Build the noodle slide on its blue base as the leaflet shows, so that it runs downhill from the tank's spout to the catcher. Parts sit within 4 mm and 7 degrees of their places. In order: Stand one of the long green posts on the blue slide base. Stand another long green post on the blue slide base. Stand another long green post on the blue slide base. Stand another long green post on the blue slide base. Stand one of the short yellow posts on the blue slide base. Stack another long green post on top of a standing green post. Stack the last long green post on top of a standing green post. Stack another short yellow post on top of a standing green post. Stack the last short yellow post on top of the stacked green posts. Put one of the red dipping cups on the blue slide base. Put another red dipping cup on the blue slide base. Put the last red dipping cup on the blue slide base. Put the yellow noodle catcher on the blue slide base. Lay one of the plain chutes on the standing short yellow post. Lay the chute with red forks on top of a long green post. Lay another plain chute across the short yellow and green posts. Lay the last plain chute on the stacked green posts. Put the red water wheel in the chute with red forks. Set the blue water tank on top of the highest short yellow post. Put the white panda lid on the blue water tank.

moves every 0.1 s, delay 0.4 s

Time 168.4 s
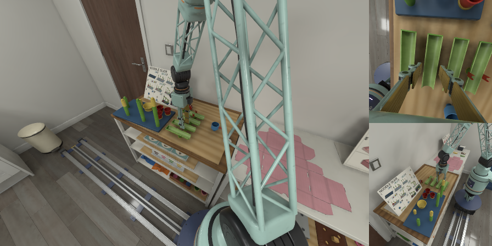C543 R501646407507600495551501586055e517466345 E480543

R500500500
R500501500500500500483
hold
hold
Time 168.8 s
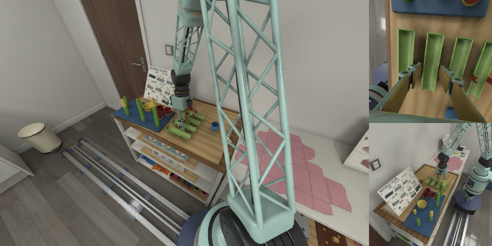C543 R501650407507600495551501586055e516468348 E480543

hold
hold
hold
R500499500502500502500
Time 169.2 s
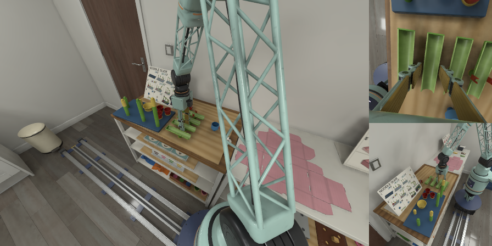C543 R501650407507600495551501586052e516468349 E480543

R501499499504500506495
R502494499505500506500
R501488500502500503500
R500481501
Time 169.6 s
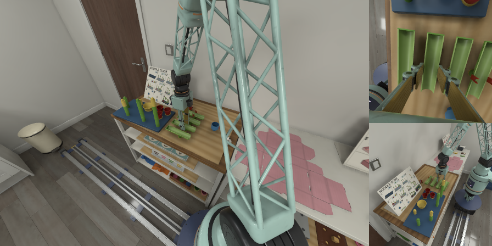C543 R501650407507600495551501586042e516468348 E480543

R498476503
R492471507
R483470517
R473473526499499500500
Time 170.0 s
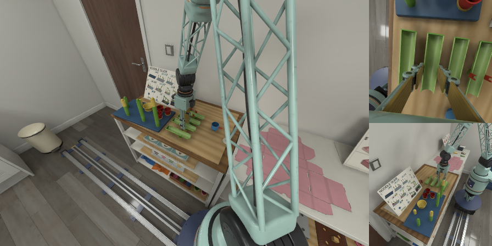C543 R501647407500600501551500586042e520464344 E480543

R465479533
R459486537500499500500
R457491539501499501500
R456493538
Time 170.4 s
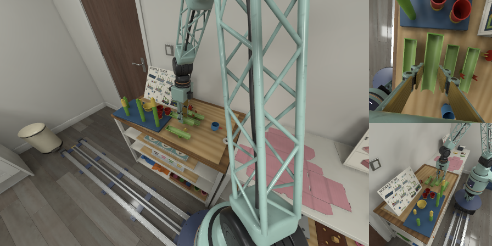C543 R496635412500600500550500586042e520461338 E480543

R456494537502499502500
R454494536502498501500
R453494535
R451494532
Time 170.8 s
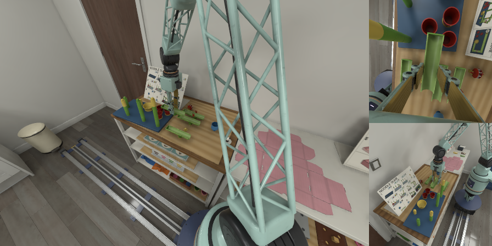C543 R480628427501600498549501587042e513466344 E480543

R451494530502499502500
R449495528
R448495527501499502500
R447495525501499501500
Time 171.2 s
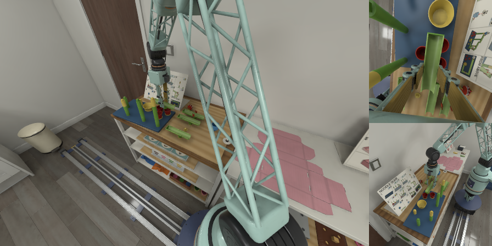C543 R460625441502600499548500588042e503475352 E480543

R447494523
R446494521502499502500
R445494521
R447495520501499502500
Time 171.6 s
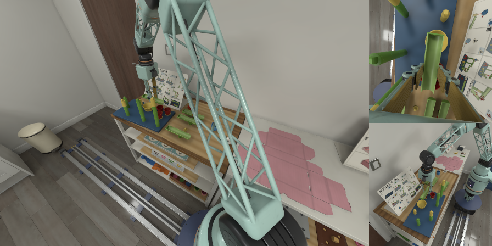C543 R442623452501600499547501588042e491485360 E480543

R451496519501499501500
R458497517
R466498514
R475498511501499502500
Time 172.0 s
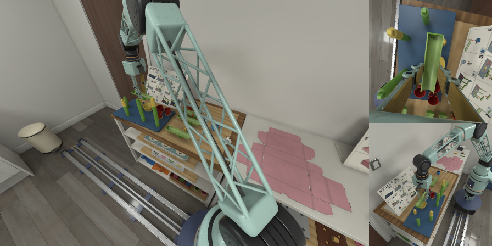C543 R417619462501600499545500589042e478499366 E480543

R482499509
R490500506
hold
hold
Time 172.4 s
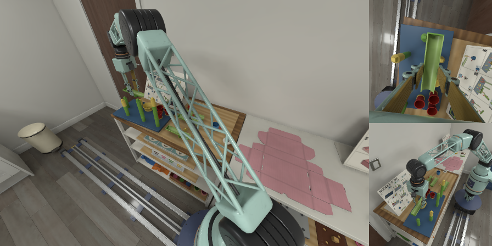C543 R400617468501600499545500590042e467514372 E480543

hold
R502504504
R505508510
R509514515
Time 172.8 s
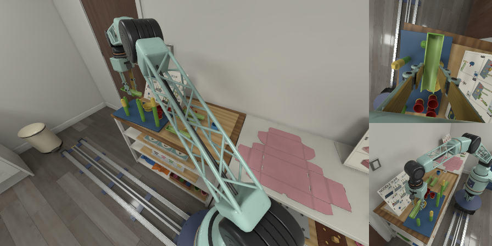C543 R397617470500600500544500590042e464520374 E480543

R511517517501500501500
R510516517
R508515514
R506515510
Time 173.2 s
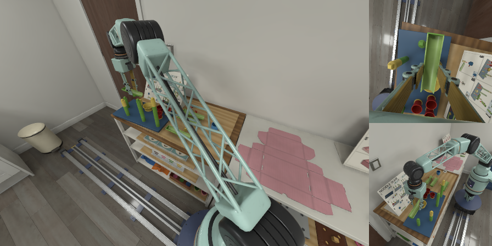C543 R398618472500600500544500590042e465521376 E480543

R504514506
R502509503501500501500
R500507501
R500506500
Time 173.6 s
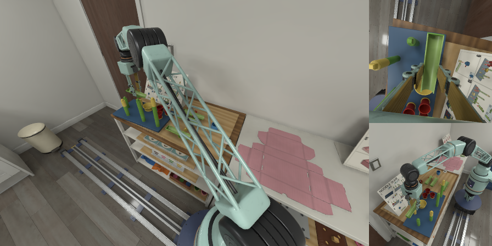C543 R402626479499600500544500590042e466526380 E480543

R500506500
R500507500
R499508500
R499509500499500499500
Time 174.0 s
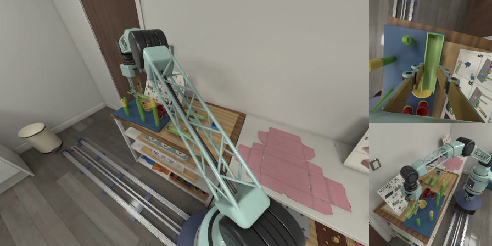C543 R403630480498600501544500590042e467528381 E480543

R499508501499500498500
R499505501499500498500
R499502500
hold
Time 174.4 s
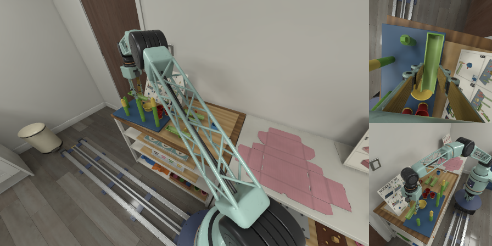C543 R403634480498600501544500590042e467528382 E480543

hold
R500501500500500500516
hold
hold
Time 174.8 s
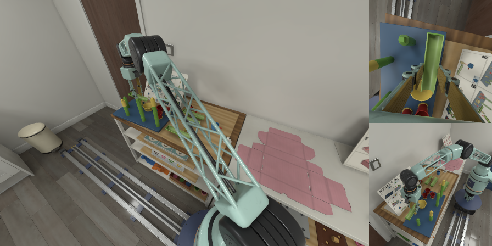C543 R402635481501600500544500590042e465532383 E480543

hold
R500499500
R500493500
R501486500
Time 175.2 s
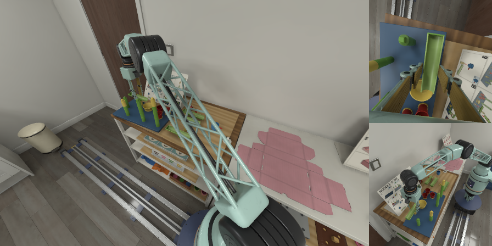C543 R402635480501600500544500590057e465532383 E480543

R504477499
R510474497499500499500
R526482490498500497500
R542494485498501496503
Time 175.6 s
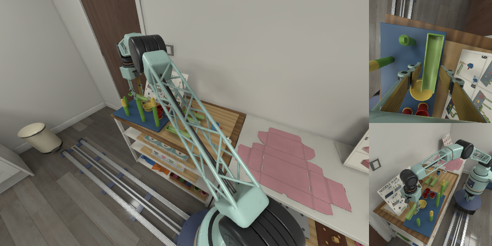C543 R402635480501600500544500590058e465532383 E480543

R551501482498501496500
R552502482498500496500
R552504482497500495500
R552504481497501495500
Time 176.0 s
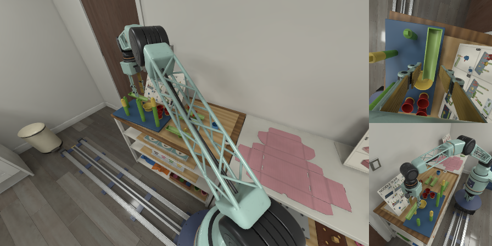C543 R410626478503600499544500590058e468525381 E480543

R552504482497501495500
R552504482497500494500
R551504482496500494500
R552505482496500494500
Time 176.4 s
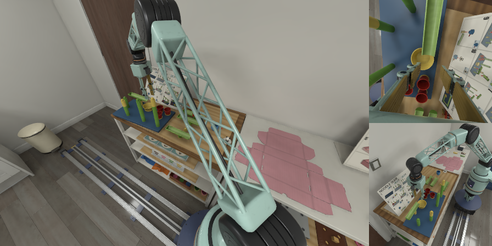C543 R432627470508600497544500590061e479508375 E480543

R552505482497501495500
R551504482497501494500
R552504482497501494500
R551504483497500494500
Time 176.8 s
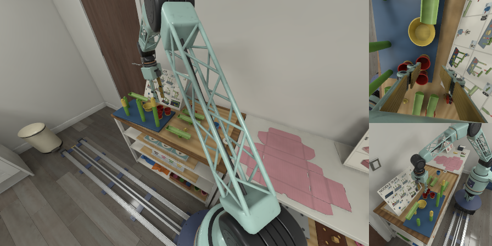C543 R454629462514599493545500589061e489498372 E480543

R552504482497500494500
R551504482497501495500
R552505482497501495500
R551504483497500494500
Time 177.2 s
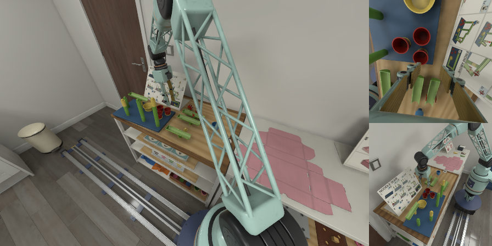C543 R476631455520598490546500589061e498490369 E480543

R547504484497500494500
R543504486498500495500
R536503488498500496500
R529502490498500496500
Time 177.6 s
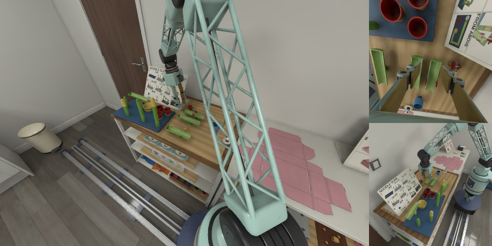C543 R498633447525596487547500589061e507485366 E480543

R520502494
R513502496
R507500498499500498500
hold
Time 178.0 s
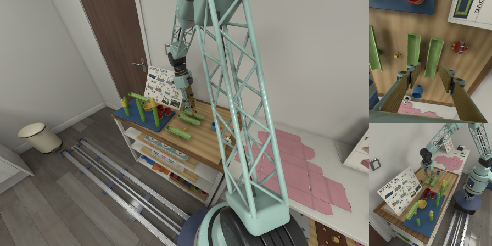C543 R515634441529594485546499589061e515481365 E480543

hold
R499504501499502498500
R499509501498503497500
R499517501498503497500
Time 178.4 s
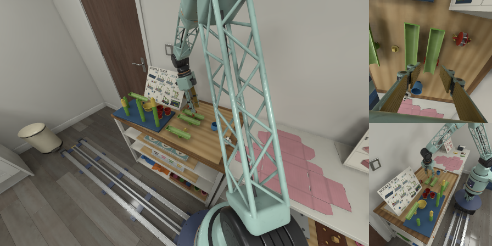C543 R520635439531594484546500589061e517480365 E480543

R500521500498503498500
R500523500
R500520501
R500514500
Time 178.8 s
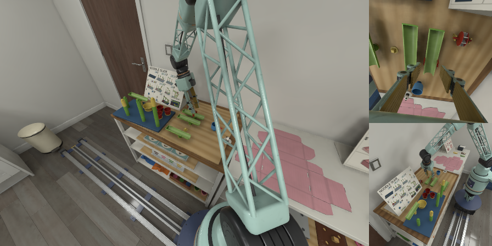C543 R519637439533593482548500587061e516483367 E480543

R500510500
R500505500
hold
hold
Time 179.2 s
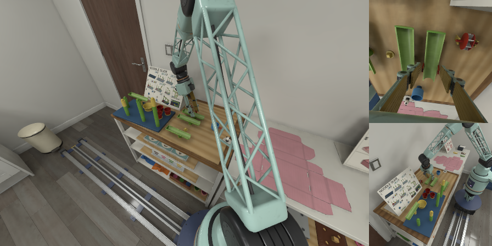C543 R519646440535591479551501586061e514489373 E480543

R500500500500500500484
R500500500
hold
hold
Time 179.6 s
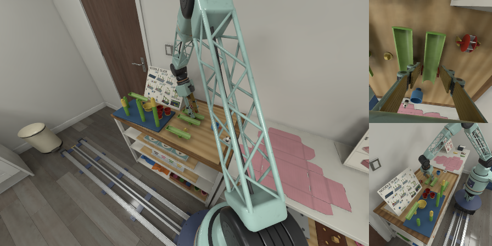C543 R519648440534592479551501586061e513490374 E480543

hold
hold
R500500500501500500494
R501499499502500503500
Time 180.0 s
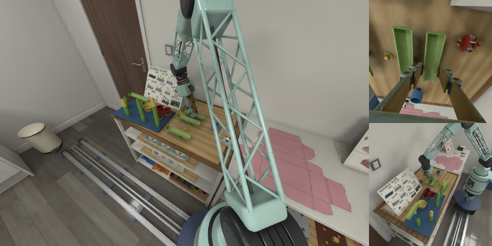C543 R519648440534591479551501586050e513490374 E480543

R502497498504500505500
R502490499503500505500
R499483500501499502500
R496477501499497500500
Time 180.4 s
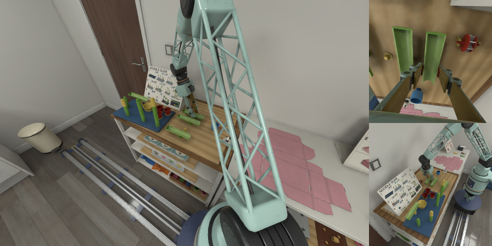C543 R519648440534592480551500586050e514490374 E480543

R490475503499493499500
R479474506500489499500
R466475510500487500500
R455479512500485500500
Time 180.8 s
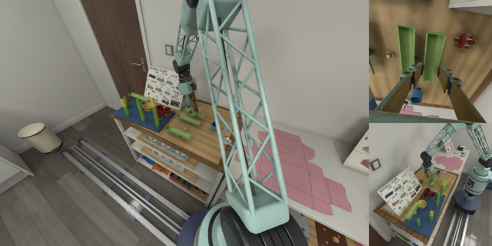C543 R520643439529594484550500587050e517484369 E480543

R449484514500483499500
R446485515500483499500
R446485516500483500500
R447485515500483501500
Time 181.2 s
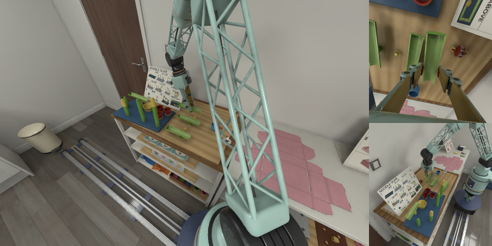C543 R509632442532594488535500594050e513481364 E480543

R447485513501483502500
R447486512501482502500
R446486512501482501500
R446485511501483501500
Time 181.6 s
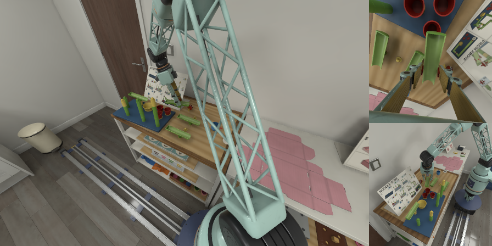C543 R486625449535593496510501599050e500483362 E480543

R446485509501483501500
R446484507501482501500
R446485506501482501500
R445485504501483501500
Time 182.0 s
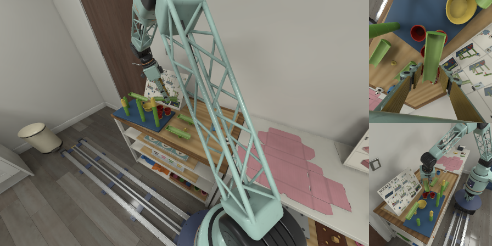C543 R464619454534594505485501599050e489486359 E480543

R445486502501483501500
R445485500500482501500
R445484499500482501500
R445485499501483501500
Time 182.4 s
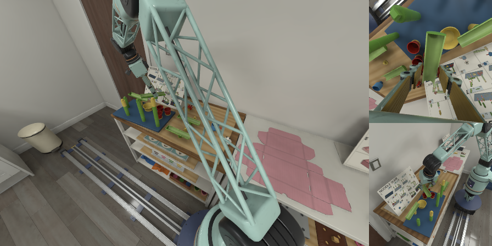C543 R441612456532594513460501592050e478489356 E480543

R445486498501483501500
R445486498501483501500
R445488497501482501500
R448495498501483501500
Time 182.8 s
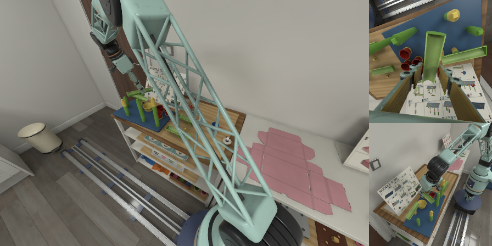C543 R417606456528594520438501579050e468493353 E480543

R454502499501485502500
R465512500500488502500
R477518500500490502500
R489519500501493501500
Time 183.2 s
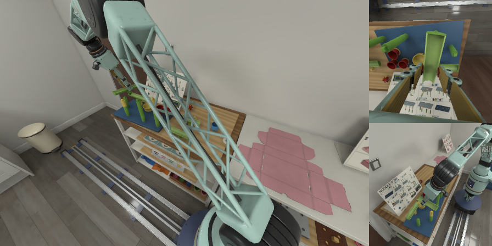C543 R394600455522594527421502561050e458498350 E480543

R497514500501495501500
R500507500
hold
hold
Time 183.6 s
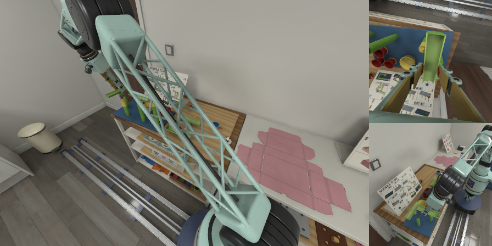C543 R381605455517594530412501547050e451504349 E480543

hold
R499503506
R497505513
R495508521
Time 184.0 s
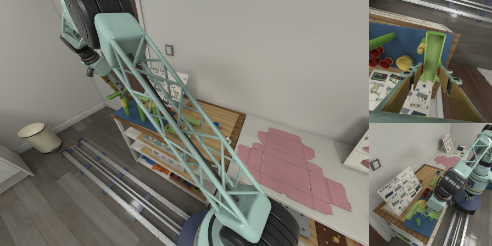C543 R380608455515594531410500544050e451503349 E480543

R494508525500500501500
R494510525
R494510522
R495510515
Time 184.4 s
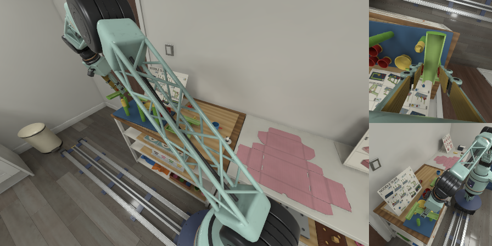C543 R379609457515594531410500544050e450506351 E480543

R497511510
R499509505
R500508501
R500507499
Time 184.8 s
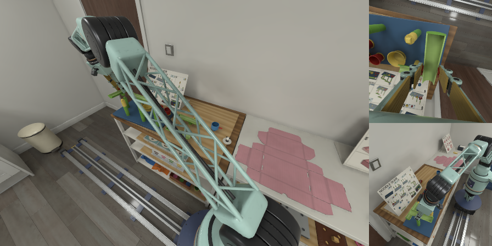C543 R377613468515594529410500544050e447518359 E480543

R500506500
R500508500
R500509500
R499509499501500500500
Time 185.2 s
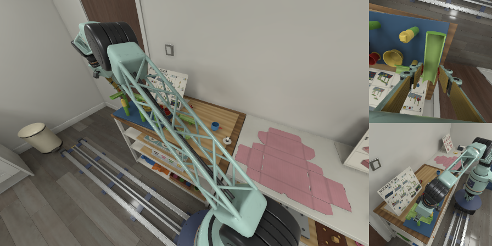C543 R376617469515594531410500544050e446521360 E480543

R499507498502500499500
R499504498
hold
hold
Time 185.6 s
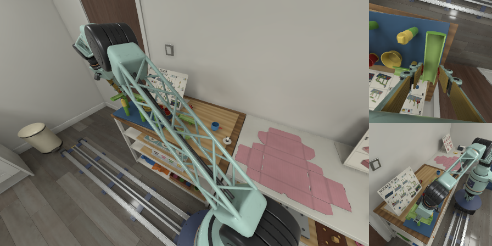C543 R376620470515594531410500544050e446522360 E480543

R500502500500500500514
hold
hold
hold
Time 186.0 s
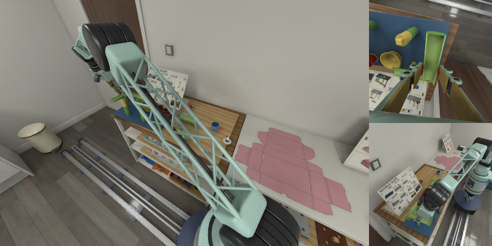C543 R376622469515593533410500544050e445521359 E480543

R500498499
R500492500
R500485500
R500475500500501500500
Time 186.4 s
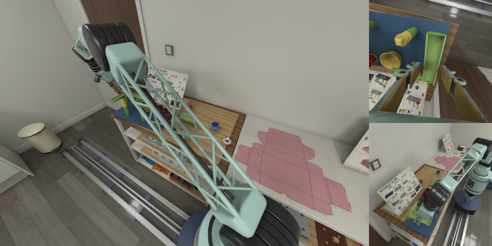C543 R376622469516593533410500544064e445521359 E480543

R503468499499503501500
R515464495499508502500
R531467490498514504491
R543481485498516504500
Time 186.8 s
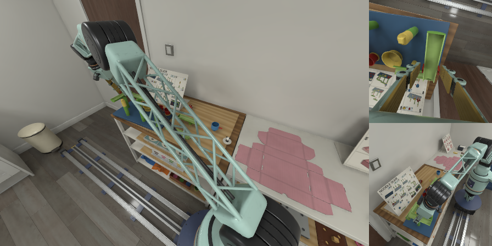C543 R376618469515593533410499544064e445520359 E480543

R551498483497517504500
R553510482497517504500
R554512482497518503500
R552513482496518503500
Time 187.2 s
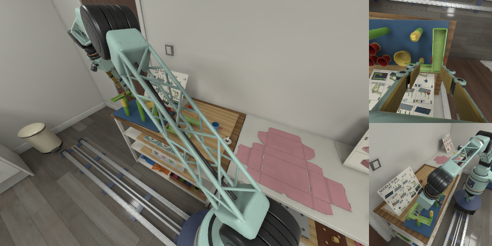C543 R384604466516594529418496556064e450512357 E480543

R551515482496518502500
R553514483496517502500
R552514482496517502500
R553514482496518501500
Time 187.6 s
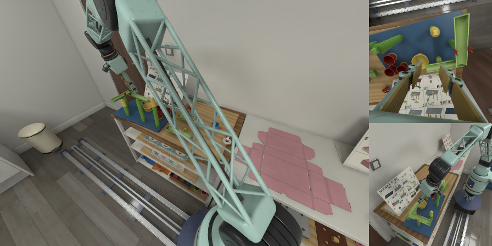C543 R407608458516596524434492575055e465495352 E480543

R552514482497518501500
R552514483497518500500
R553513483497518500500
R551515483497518500500
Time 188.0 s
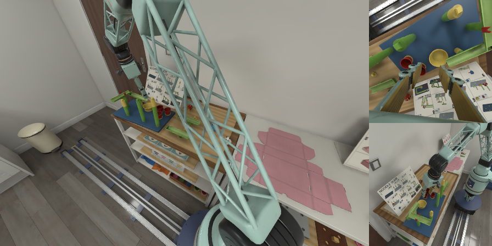C543 R429614451516597517455492589055e477485350 E480543

R552514482497517500500
R552514482497517499500
R553514482497518499500
R552514483497518499500
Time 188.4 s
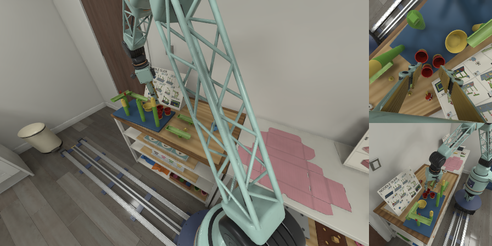C543 R451620443518598510480494598055e488478349 E480543

R552514483497517499500
R552514483497517498500
R551514483498517498500
R547514484498516497500
